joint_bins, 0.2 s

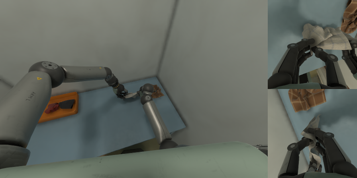R joints 8 -8 -13 92 29 -70 160, 614 -125 938, 48 4 -88, -88 -4 -48, 0, tips 0 -6 145, 23 -4 144, 0 10 150, -23 -5 144. L joints 85 12 -127 66 -35 18 -114, 608 32 937, 1 -32 -95, 5 -94 32, 0, tips 0 6 143, 23 -2 144, 0 -12 148, -23 -5 145. Torso joints 931. Base. Head -6 53. Camera 131 -6 1649, 60 -6 -80, -10 -100 0

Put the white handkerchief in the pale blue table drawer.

117 127 132 131 114 144 136 0 128 128 128 128 128 128 128 128 128 128 128 128 124 125 126 127 129 123 129 1 128 128 128 128 128 128 128 128 128 128 128 128 128 128 128 128 128 128
